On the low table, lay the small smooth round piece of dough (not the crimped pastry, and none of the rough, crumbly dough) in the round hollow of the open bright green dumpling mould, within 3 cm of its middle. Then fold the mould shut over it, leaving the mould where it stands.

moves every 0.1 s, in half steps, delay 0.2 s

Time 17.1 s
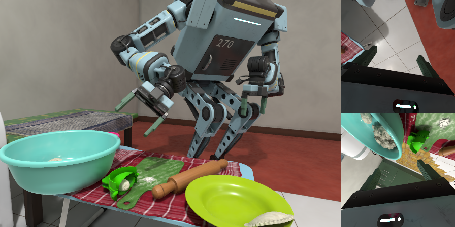C509 R474531392443560444579559483100e452470471 L594534477500600500588500548110e642504532

hold
hold
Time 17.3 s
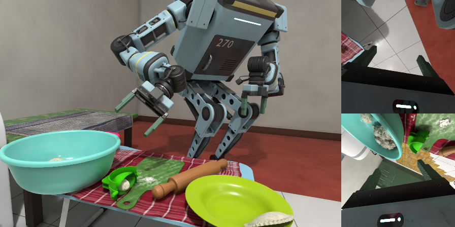C509 R474532392443560444579559483100e452470471 L594534477500600500588500548110e642504532

done
